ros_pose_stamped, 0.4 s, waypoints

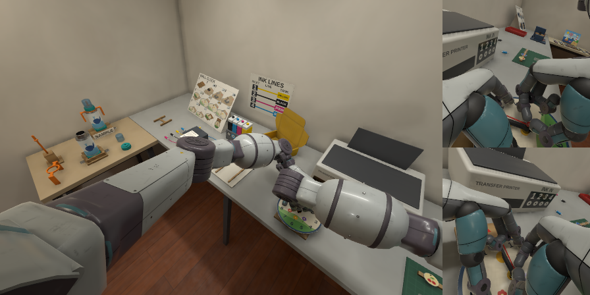R 622 -120 55, 10 4 -99, 38 -93 0, 0, tips 24 47 133, 28 68 136, 9 54 81. L 650 -121 48, -73 -12 -67, -16 99 0, 75, tips 23 8 153, 22 -121 155, 9 -54 93. Base. Camera 149 33 718, 69 29 -66, 39 -92 0
right_pose: {position: {x: 0.6222, y: -0.1199, z: 0.0550}, orientation: {x: -0.980, y: -0.193, z: -0.054, w: 0.009}}
right_gripper: {position: 0.0000}
right_thumb: {thumb_x: 0.0245, thumb_y: 0.0473, thumb_z: 0.1327}
right_index: {index_x: 0.0279, index_y: 0.0684, index_z: 0.1356}
right_middle: {middle_x: 0.0090, middle_y: 0.0544, middle_z: 0.0814}
left_pose: {position: {x: 0.6498, y: -0.1210, z: 0.0485}, orientation: {x: 0.077, y: -0.911, z: 0.032, w: 0.403}}
left_gripper: {position: 0.0753}
left_thumb: {thumb_x: 0.0234, thumb_y: 0.0082, thumb_z: 0.1530}
left_index: {index_x: 0.0220, index_y: -0.1211, index_z: 0.1553}
left_middle: {middle_x: 0.0088, middle_y: -0.0539, middle_z: 0.0928}
base: {forward: 0.0000, left: 0.0000, turn_left: 0.000}

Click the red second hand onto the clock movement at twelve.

right_pose: {position: {x: 0.6228, y: -0.1197, z: 0.0569}, orientation: {x: -0.978, y: -0.201, z: -0.056, w: 0.008}}
right_gripper: {position: 0.0008}
right_thumb: {thumb_x: 0.0262, thumb_y: 0.0610, thumb_z: 0.1249}
right_index: {index_x: 0.0303, index_y: 0.0543, index_z: 0.1267}
right_middle: {middle_x: 0.0090, middle_y: 0.0553, middle_z: 0.0789}
left_pose: {position: {x: 0.6491, y: -0.1200, z: 0.0435}, orientation: {x: 0.083, y: -0.912, z: 0.036, w: 0.401}}
left_gripper: {position: 0.0544}
left_thumb: {thumb_x: 0.0213, thumb_y: -0.0021, thumb_z: 0.1548}
left_index: {index_x: 0.0213, index_y: -0.1139, index_z: 0.1564}
left_middle: {middle_x: 0.0088, middle_y: -0.0535, middle_z: 0.0858}
base: {forward: -0.0001, left: -0.0001, turn_left: 0.000}
